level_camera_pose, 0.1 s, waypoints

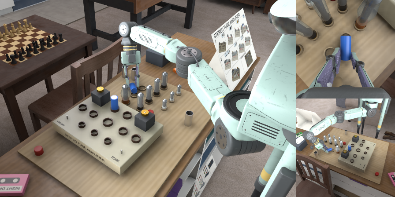R -46 743 1044, 8 90 -43, -98 0 -20, 28. Base. Camera 785, 2 62 78, 100 -4 0
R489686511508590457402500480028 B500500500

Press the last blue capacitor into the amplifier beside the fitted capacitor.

R489681511508590457402500481017
